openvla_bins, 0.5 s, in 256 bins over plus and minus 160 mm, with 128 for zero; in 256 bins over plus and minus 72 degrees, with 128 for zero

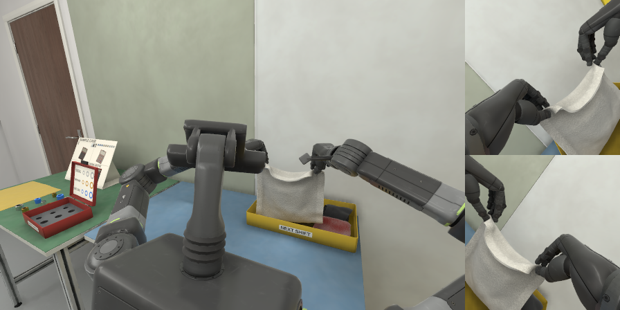R 284 43 734, 5 61 79, 2 -79 61, 2, tips 13 35 125, 22 50 126, 4 53 126, -13 47 122, -27 49 109. L 118 27 817, 49 66 57, -62 73 -30, 3, tips 17 -35 126, 22 -53 126, 3 -53 127, -12 -47 122, -27 -49 109. Base. Camera 523, -3 -96 -27

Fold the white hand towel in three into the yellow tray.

165 135 204 128 128 128 0 128 128 128 128 128 128 128 128 128 128 128 128 128 128 128 166 135 203 127 128 129 0 128 128 128 128 128 128 128 128 128 128 128 128 128 128 128 128 128 128
